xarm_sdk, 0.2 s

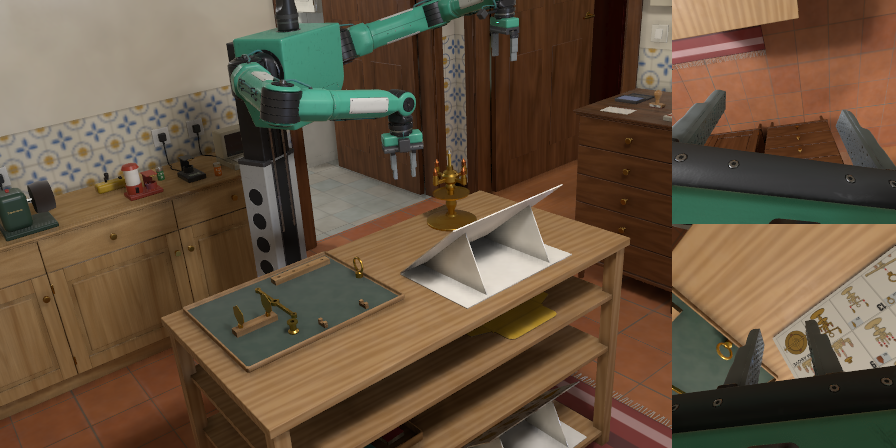R 541 -156 253, 1 0 -100, 78 63 1, 42. L 623 419 483, 0 0 -100, -77 64 0, 110. Base. Camera 1443 -1738 902, -54 74 -40, 83 55 -10
right.set_servo_cartesian([541.4, -156.2, 252.8, 179.5, 0.1, 129.0])
right.set_gripper_position(323)
left.set_servo_cartesian([623.4, 419.5, 483.0, 179.7, -0.1, -130.0])
left.set_gripper_position(850)
base.move(0.0, 0.0, 0.0)

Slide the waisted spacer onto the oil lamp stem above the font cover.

right.set_servo_cartesian([535.7, -223.0, 241.8, 179.8, 0.2, 129.0])
left.set_servo_cartesian([623.1, 419.0, 483.4, 179.7, -0.1, -130.0])
base.move(0.0, 0.1, 0.0)
